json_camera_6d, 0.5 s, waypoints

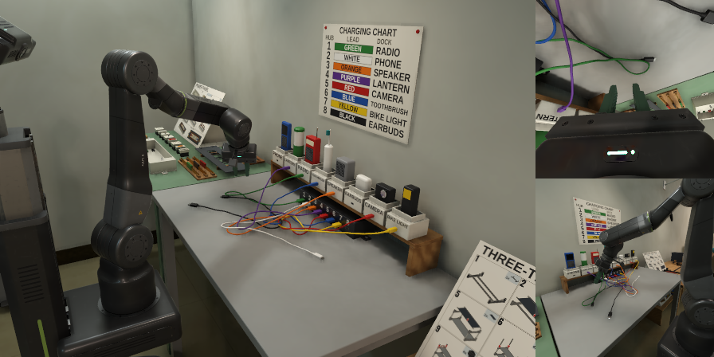R -90 -22 1459, 3 64 77, -100 -3 6, 28. Base. Camera 610, 1 -93 -36
{"arm": {"position": [-0.090, -0.022, 1.459], "rotation": [-0.060, 0.770, -0.636, -0.998, -0.030, 0.058], "gripper": 0.028}, "base": [0.000, 0.000, 0.000]}

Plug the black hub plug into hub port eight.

{"arm": {"position": [-0.171, 0.011, 1.448], "rotation": [0.492, 0.709, -0.505, -0.823, 0.191, -0.535], "gripper": 0.028}, "base": [0.000, 0.000, 0.000]}
